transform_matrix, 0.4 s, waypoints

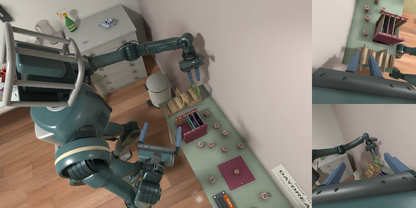R 340 -212 369, 51 86 -7, 86 -51 3, 110. L 600 65 175, 4 -46 -89, -100 -9 0, 28. Base. Camera 311 -484 988, 6 52 -85, 94 -32 -13
right matrix: 0.011 0.860 0.511 0.340 0.075 -0.510 0.857 -0.212 0.997 0.029 -0.070 0.369; gripper: 0.110
left matrix: 0.078 -0.996 0.039 0.600 -0.882 -0.087 -0.463 0.065 0.465 0.002 -0.885 0.175; gripper: 0.028
base: 0.000 0.000 0.000

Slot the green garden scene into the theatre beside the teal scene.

left matrix: 0.079 -0.996 0.041 0.600 -0.883 -0.089 -0.461 0.065 0.463 0.000 -0.887 0.168
